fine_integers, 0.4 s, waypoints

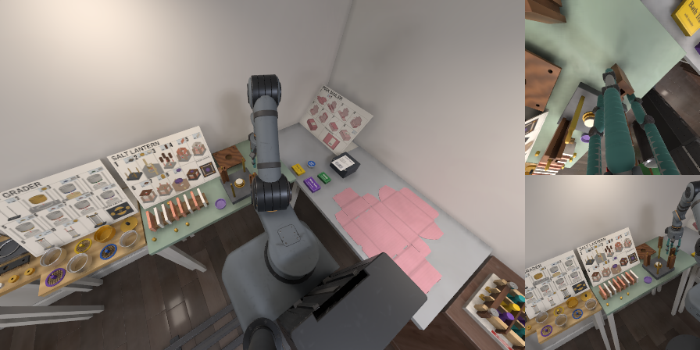R 544 -189 84, 0 0 -100, -24 -97 0, 56. Base. Camera 3 131 840, 50 -31 -81, -52 -85 0
54354,-18882,8443,-31157,3750,-60,5619,0,0,0

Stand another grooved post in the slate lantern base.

54356,-18893,8434,-31159,3748,-75,3217,1,-3,0
